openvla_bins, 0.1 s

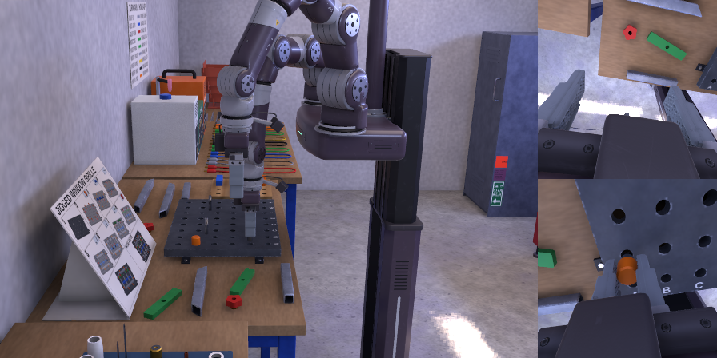R -52 141 1648, -2 96 30, -4 -30 95, 23. L -70 13 1296, -1 96 29, -4 -29 96, 94. Base. Camera 692, 2 -96 -29

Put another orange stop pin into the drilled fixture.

128 129 128 128 128 128 0 128 128 128 128 128 128 255 128 128 128
